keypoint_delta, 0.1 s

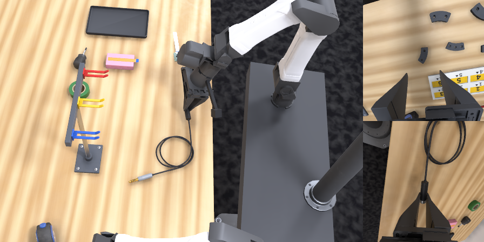R 104 1080 710, -35 94 1, -92 -34 -19, 14. L -23 1049 197, 5 100 2, -13 2 -99, 75. Camera 1127, 7 85 52, 100 -8 0

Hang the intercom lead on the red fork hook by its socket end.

R502463488480491525500497526
